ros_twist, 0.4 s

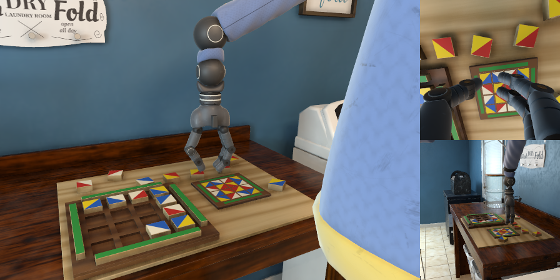R 712 -239 977, 0 0 -100, -43 -90 0, 27, tips 0 -26 176, 15 24 178, -15 24 178. Base. Camera 76 325 1310, 72 -63 -29, -66 -75 1

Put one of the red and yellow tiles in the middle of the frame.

twist: {linear: {x: 0.097, y: -0.188, z: -0.010}, angular: {x: 0.01, y: 0.00, z: -0.12}}
gripper: {position: 0.027}
thumb: {thumb_x: 0.000, thumb_y: 0.000, thumb_z: 0.000}
index: {index_x: 0.000, index_y: 0.000, index_z: 0.000}
middle: {middle_x: 0.000, middle_y: 0.000, middle_z: 0.000}
cmd_vel: {linear: {x: 0.000, y: 0.000}, angular: {z: 0.000}}
